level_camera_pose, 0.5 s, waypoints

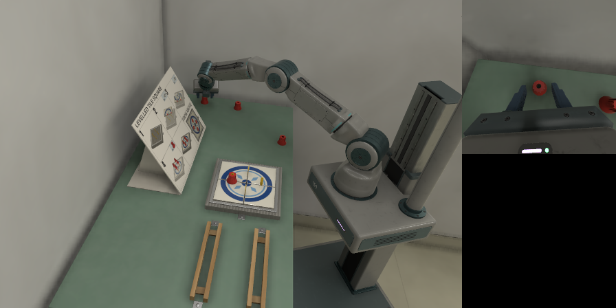R -57 871 1520, -6 81 58, 100 0 9, 52. Base. Camera 915, 5 62 78, 100 -7 0
R486718630494581558600500509052 B500500500

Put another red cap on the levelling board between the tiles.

R486720632494581558600500509014
